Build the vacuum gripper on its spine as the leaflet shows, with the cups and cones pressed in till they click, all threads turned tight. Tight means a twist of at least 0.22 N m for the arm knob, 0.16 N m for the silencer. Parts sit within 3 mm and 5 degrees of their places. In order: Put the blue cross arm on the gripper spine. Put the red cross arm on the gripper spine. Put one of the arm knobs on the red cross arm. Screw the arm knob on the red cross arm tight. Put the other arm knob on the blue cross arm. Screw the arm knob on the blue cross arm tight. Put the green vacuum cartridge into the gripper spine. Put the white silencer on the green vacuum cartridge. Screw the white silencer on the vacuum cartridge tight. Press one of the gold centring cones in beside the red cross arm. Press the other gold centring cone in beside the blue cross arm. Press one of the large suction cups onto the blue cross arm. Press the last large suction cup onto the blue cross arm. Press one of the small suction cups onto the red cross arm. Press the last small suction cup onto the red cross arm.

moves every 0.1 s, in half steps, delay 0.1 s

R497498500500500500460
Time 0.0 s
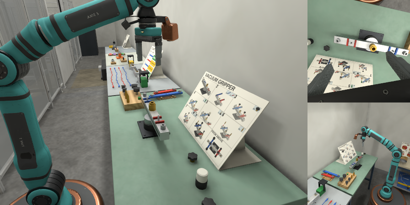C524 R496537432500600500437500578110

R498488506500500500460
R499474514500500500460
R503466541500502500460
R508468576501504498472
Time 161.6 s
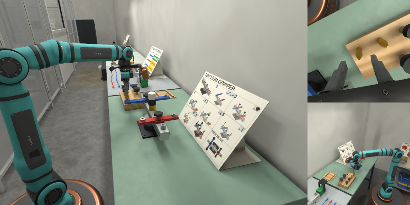C524 R459597513500600500493500600049

R500540500
R498552498
R498560498
R498560498
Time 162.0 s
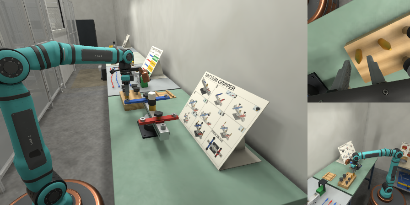C524 R459603513500600500493500600034

R498552498
R500540498
R500524498
hold
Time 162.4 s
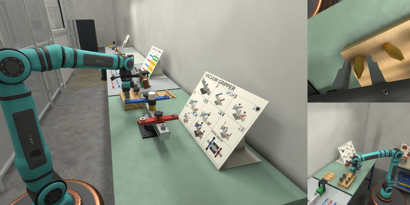C524 R459613513500600500493500600034

hold
hold
R498498500500500500466
hold
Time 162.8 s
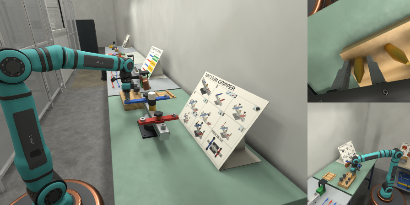C524 R459614513500600500493500600034

hold
hold
R500494498
R500482498
R500464498
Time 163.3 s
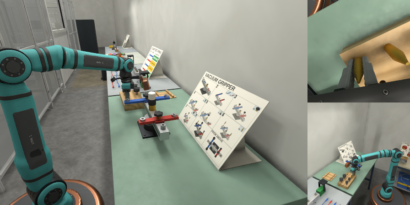C524 R459614514500600500493500600017

R498440496
R501418492
R508398478
R517382463
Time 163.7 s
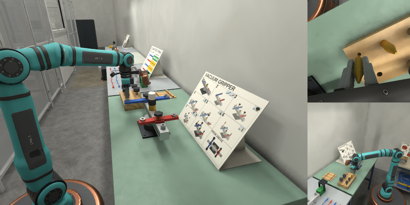C524 R459604513500600500493500600017

R528378442
R535382426
R542394413
R545402405
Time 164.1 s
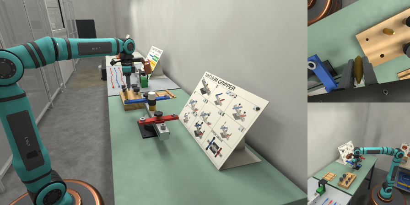C524 R464585504500600500493500600017

R547412397
R552422391
R556436384
R559448378
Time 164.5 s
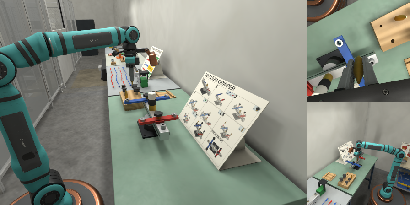C524 R473569484500600501493499600017

R561464374
R561478372
R561490370
R561496370
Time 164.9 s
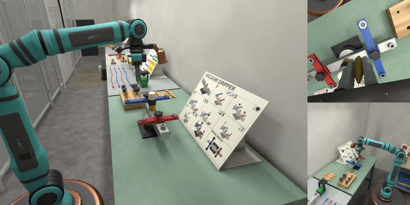C524 R483564466500600501493499600017

R563498370
R563498370
R563498370
R563500368
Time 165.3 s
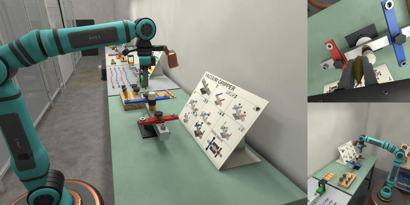C524 R493564444500600501493499600017

R563502370
R563510372
R556534382
R549562395
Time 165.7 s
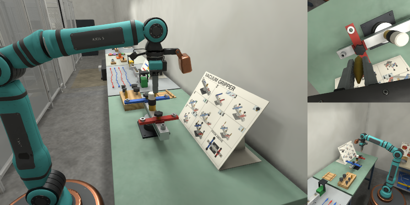C524 R504565422500600501493499600017

R535592422
R523604449
R510594475
R503572490
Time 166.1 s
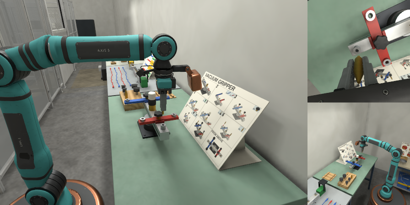C524 R510580409500600500493500600017

R498540498
hold
hold
hold
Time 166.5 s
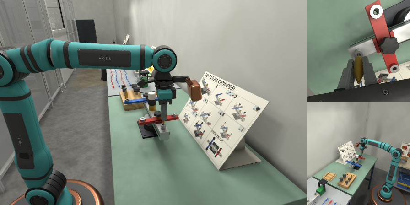C524 R511587409500600500493500600017

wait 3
R496496502
hold
hold
R496498502
R496502500
R496506500
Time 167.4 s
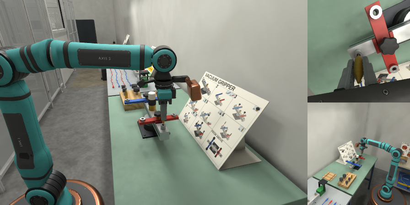C524 R510587409500600500493500600017

R496508500
R496510500
R496512502
R498512500
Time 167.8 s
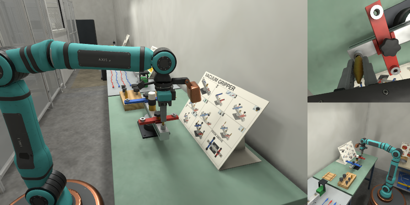C524 R510589409500600500493500600017

R498512502
R498512502
R496512502
R496512502
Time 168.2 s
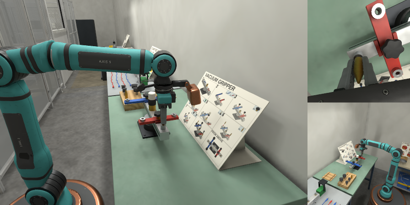C524 R510592409500600500493500600017

R498512502
R498510502
R498510502
R498512502
R498514502
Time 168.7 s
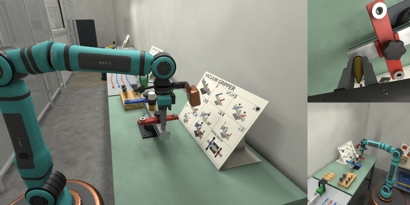C524 R510593409500600500493500600017

R498516502
R498496502
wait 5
R498494502
R498490502
hold
hold
R496496500
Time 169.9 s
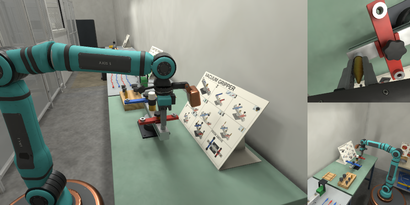C524 R510593409500600500493500600017

hold
hold
hold
R498498500500500500517
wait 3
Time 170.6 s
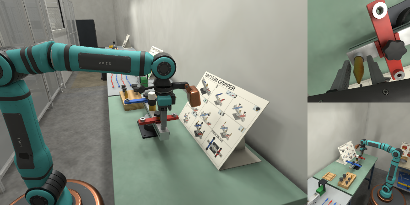C524 R510593409500600500493500600034

R496496502
R496480502
R496458502
R498426502
R496402504
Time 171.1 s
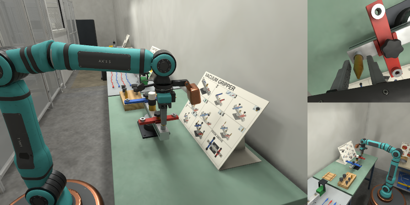C524 R510590409500600500493500600034

R486396529500504500500
R470404560500506500500
R454428593500508500500
R442448613500510500500
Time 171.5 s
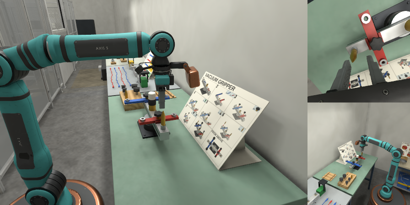C524 R508573414500600500495500600034

R439470624500512500500
R436480628502514500500
R437488627502516500500
R438494629502516502500
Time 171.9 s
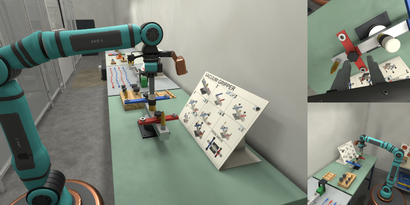C524 R498568435501600499502501600034

R438500628502516502500
R438502630502516502500
R436504628502518500500
R437508627502518500500
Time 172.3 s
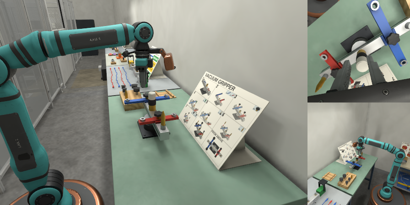C524 R488568457500600500512500599034

R436512627502520500500
R438516630502518500500
R439518628502518502500
R438522628500518502500
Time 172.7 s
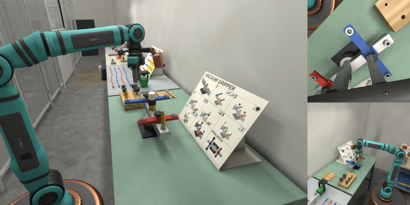C524 R478570478501600500523500597034

R438526626500518502500
R439530627500518500500
R440536625502516499500
R442540623503516501500
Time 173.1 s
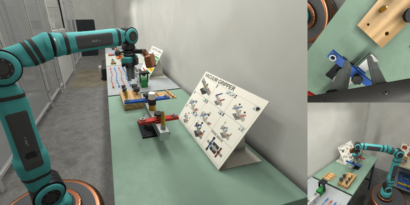C524 R468574500501600499533501594034

R443550618503514501500
R446560615503514501500
R450572600503512501500
R460582583503510501500
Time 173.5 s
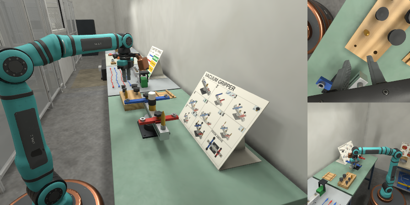C524 R458583520501600499541500591034

R472580554
R485566529
R494542510
hold
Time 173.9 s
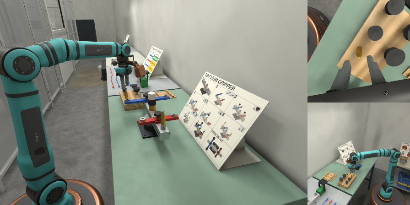C524 R454596529500600500544500590034

R499504498
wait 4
R500498496
hold
hold
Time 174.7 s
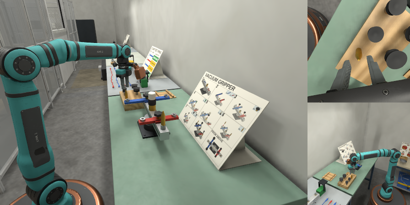C524 R454597529500600500544500590034

R501498497
hold
hold
R501510497
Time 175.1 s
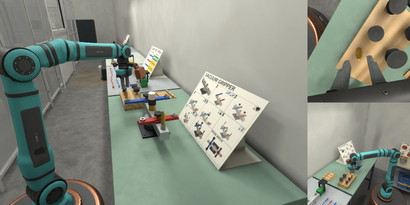C524 R454597529500600500544500590034

R501522497
R501540497
R499552498
R499560498
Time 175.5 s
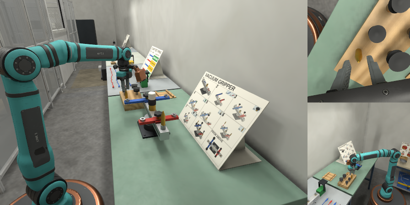C524 R454602529500600500544500590034

R499562498
R499552498
R499540498
R499522498
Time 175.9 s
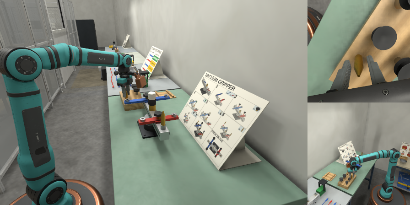C524 R454612529500600500544500590034

R499510498
hold
hold
hold
R499498498500502500466
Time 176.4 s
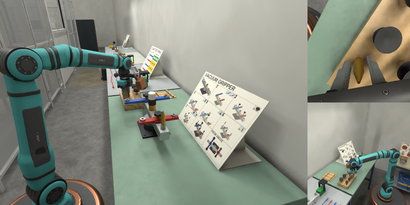C524 R454614529500600500544500590034

hold
hold
hold
R499488498
R499474498
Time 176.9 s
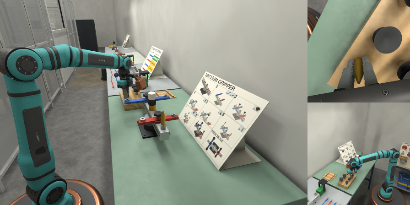C524 R454614529500600500544500590017

R501456497
R501438497
R506420490
R519402479500502500500
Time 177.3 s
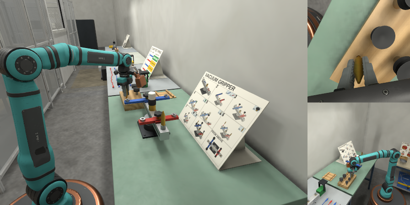C524 R454609529500600500544500590017

R535394463500504500500
R554398446500506500500
R568414431500506500500
R581432422500506500500
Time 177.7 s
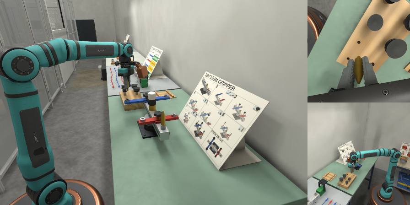C524 R459593524500600500546500589017

R588450414499506498500
R593464411497506499500
R590482411497506499500
R586500417497506499500
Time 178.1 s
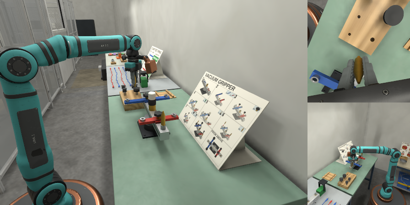C524 R473583511500600501549500587017

R568516433499504498500
R544528456
R520528479
R505520492
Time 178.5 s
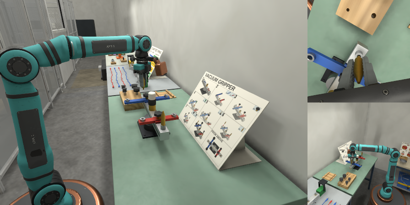C524 R486584499500600500552500586017

hold
hold
hold
hold
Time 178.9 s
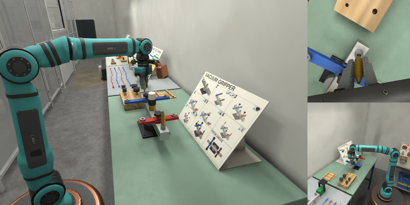C524 R487587498500600500552500586017

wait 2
R500502500
R498506501
R498510501
R497510499
R499510498
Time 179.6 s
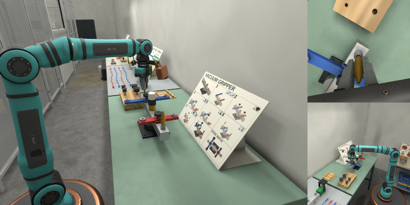C524 R487589498500600500552500586017

R499512498
R499512498
R499512498
R499510498
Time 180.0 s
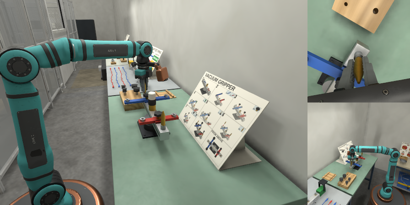C524 R487591498500600500551500586017

R499512498
R499512498
R497510499
R497510499
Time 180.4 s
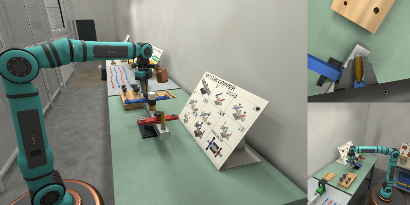C524 R487593498500600500551500586017

R499512498
R499514498
R499516498
R499518498
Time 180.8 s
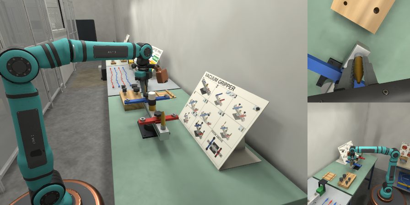C524 R487593498500600500552500586017

R499520498
R499498498
hold
hold
hold
hold
hold
R499494498
R499492498
hold
hold
R499496498
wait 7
R499498498500500500540
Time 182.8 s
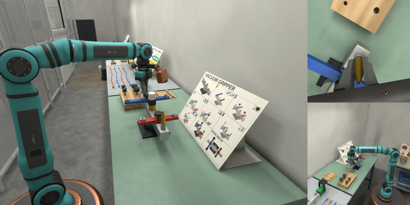C524 R487593498500600500551500586017

R499498498500500500540
R499498498500500500537
hold
hold
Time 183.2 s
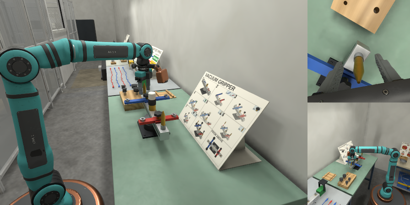C524 R487593498500600500551500586066

R497498499
R497494499
R497476499
R497450499
R497418499
R496400509
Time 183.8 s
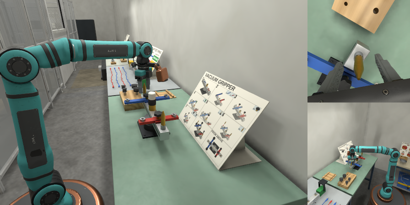C524 R487590498500600500551500586066

R484410543
R469440584
R455478616
R452506629
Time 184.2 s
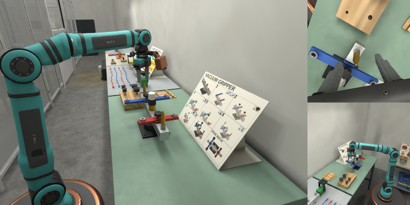C524 R485576504501600500552500586066

R450526630
R452540627
R454556621
R458570612
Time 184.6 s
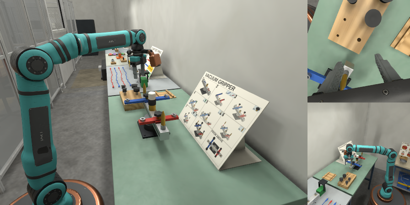C524 R476579528501600499551500586066

R465584593
R473592572
R483582541
R491564520
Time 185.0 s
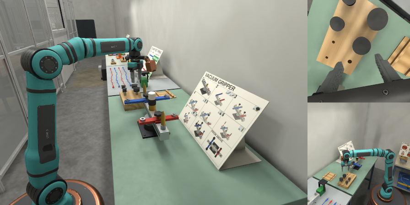C524 R471591543501600499551500586066

R498534504
R499514498
hold
hold
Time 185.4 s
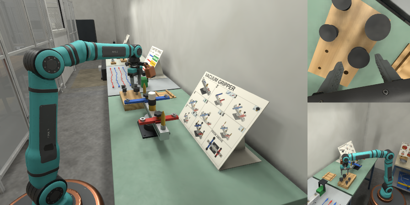C524 R470600546500600500551500586066

hold
R499514498
R499532498
R499546498
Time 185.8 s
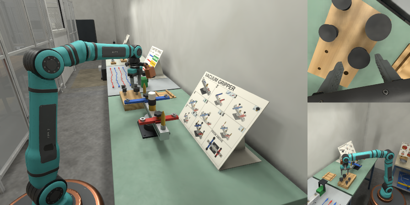C524 R470601546500600500551500586066

R501544497
R501530497
hold
hold
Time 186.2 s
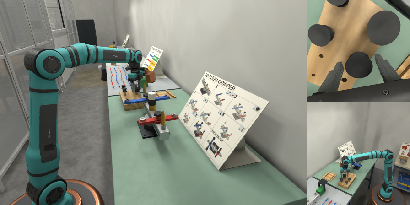C524 R470609546500600500551500586066

hold
R499496498500500500460
R499498498500500500460
R499498498500500500460
R499498498500500500490
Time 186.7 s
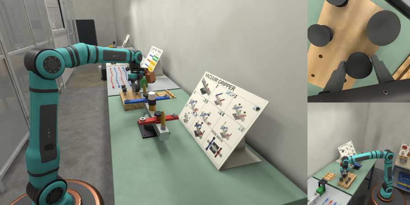C524 R470609546500600500551500586049

R499496498500500500490
R499482498500500500490
R500464496
R501440495
R505424490502498499500
